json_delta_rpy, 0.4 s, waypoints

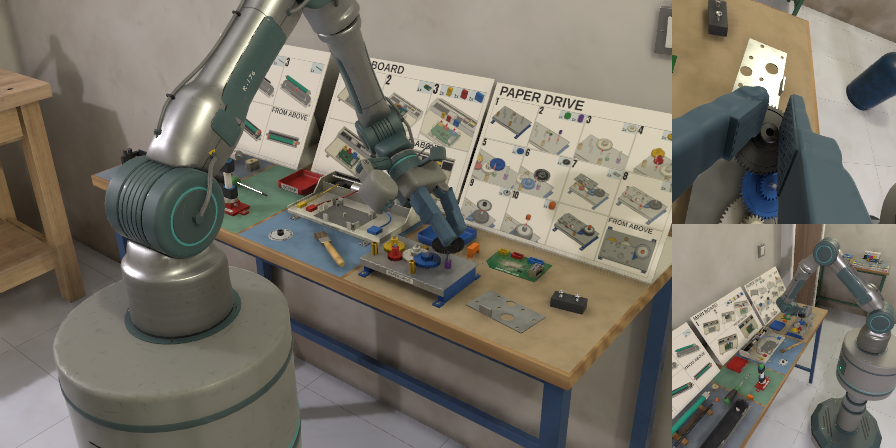R 382 -333 106, -52 -64 -56, -83 54 15, 14. Base. Camera -778 -559 741, 83 31 -46, 33 -94 -6

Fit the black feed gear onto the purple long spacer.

{"arm": {"position": {"x": -0.9, "y": -0.2, "z": -10.8}, "rotation": {"roll": 0.3, "pitch": -0.7, "yaw": 0.0}, "grip": 0.12}, "base": {"forward": 0.0, "left": -0.1, "turn_left": 0.0}}
